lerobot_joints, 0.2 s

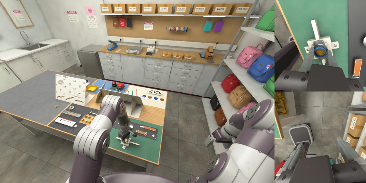R joints 43 16 20 106 0 37 -43, 323 -433 253, 0 0 -100, 0 -100 0, 94. L joints -10 48 27 93 0 17 64, 412 127 46, -8 2 -100, 80 -59 -7, 34. Torso joints 838. Base. Camera 28 5 874, 77 6 -64, 7 -100 0
{"right_j1.pos": 43.0, "right_j2.pos": 15.9, "right_j3.pos": 20.4, "right_j4.pos": 106.4, "right_j5.pos": 0.0, "right_j6.pos": 37.3, "right_j7.pos": -43.0, "right_grip.pos": 100, "left_j1.pos": -10.0, "left_j2.pos": 48.1, "left_j3.pos": 26.7, "left_j4.pos": 92.6, "left_j5.pos": -0.2, "left_j6.pos": 17.3, "left_j7.pos": 64.0, "left_grip.pos": 37, "t1.pos": 838.3, "forward.pos": 0.0, "left.pos": 0.0, "turn_left.pos": 0.0}

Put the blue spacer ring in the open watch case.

{"right_j1.pos": 43.1, "right_j2.pos": 15.9, "right_j3.pos": 20.4, "right_j4.pos": 106.4, "right_j5.pos": 0.0, "right_j6.pos": 37.3, "right_j7.pos": -43.1, "right_grip.pos": 100, "left_j1.pos": -9.7, "left_j2.pos": 46.8, "left_j3.pos": 28.0, "left_j4.pos": 94.2, "left_j5.pos": 1.1, "left_j6.pos": 13.0, "left_j7.pos": 62.5, "left_grip.pos": 0, "t1.pos": 838.4, "forward.pos": 0.1, "left.pos": -0.1, "turn_left.pos": 0.0}
